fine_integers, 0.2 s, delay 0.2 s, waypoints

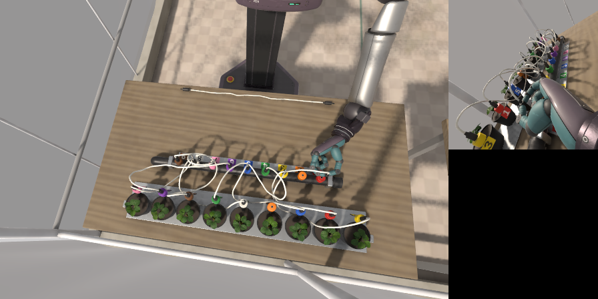R 660 250 99, 96 16 -23, 16 -99 0, 0, tips 18 36 105, 18 58 107, 6 46 61, -11 44 54, -22 43 50. Base. Camera 865 16 909, -30 -11 -95, -15 99 -7
65959,25013,9911,-23768,-1868,-18834,34,1846,3636,10535,1845,5752,10727,644,4588,6064,-1054,4376,5421,-2239,4277,4956,0,0,0

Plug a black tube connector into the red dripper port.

66030,25074,9778,-23895,-1914,-18658,47,1856,4705,10014,2195,4273,9676,644,4545,6094,-1054,4377,5531,-2148,4209,5020,-1,0,-6
